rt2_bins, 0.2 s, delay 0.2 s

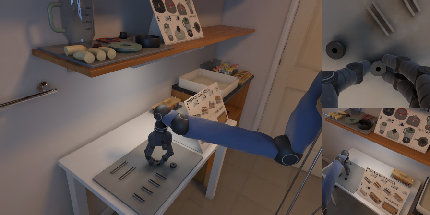R 662 -226 35, 1 0 -100, 86 50 1, 18, tips 0 -20 176, 15 20 177, -15 21 178. Base. Camera 443 531 732, 25 -85 -46, -95 -31 6

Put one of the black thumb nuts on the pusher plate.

0 128 128 138 128 128 128 250 128 128 128 128 128 128 128 128 128 128 128 128
